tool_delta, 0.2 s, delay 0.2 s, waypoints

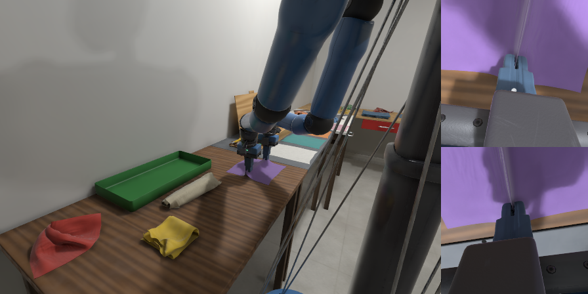R 254 422 1118, 0 100 0, -84 0 54, 2. L 148 419 959, 10 98 16, 84 0 -54, 2. Base. Camera 456, 1 32 95, 100 -4 0

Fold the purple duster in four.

R500500460499499500498 L508500461500500500503 B501500500
